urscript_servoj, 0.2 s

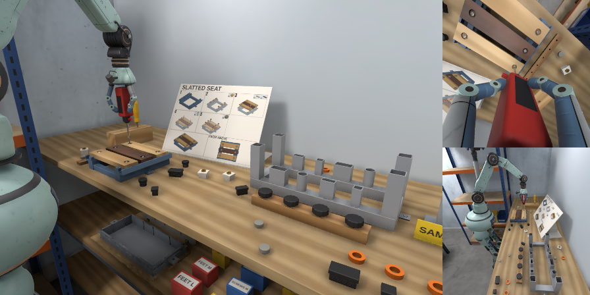R joints -22 24 102 -1 49 -71, 448 186 192, -2 2 -100, -5 100 2, 42, tips 0 -27 145, 25 16 146, -26 16 146. Torso joints 307. Base. Camera -114 -726 354, 74 60 -30, 62 -78 -2
servoj([-0.3806, 0.4208, 1.7850, -0.0163, 0.8553, -1.2347])
rq_move(179)
set_thumb([0.000, -0.027, 0.145])
set_index([0.025, 0.016, 0.146])
set_middle([-0.026, 0.016, 0.146])
set_torso([0.307])
set_base([0.000, 0.000, 0.0000])

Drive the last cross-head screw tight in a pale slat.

servoj([-0.3812, 0.4212, 1.7846, -0.0174, 0.8556, -1.2566])
rq_move(205)
set_thumb([0.000, -0.003, 0.133])
set_index([-0.009, -0.001, 0.125])
set_middle([0.008, -0.002, 0.126])
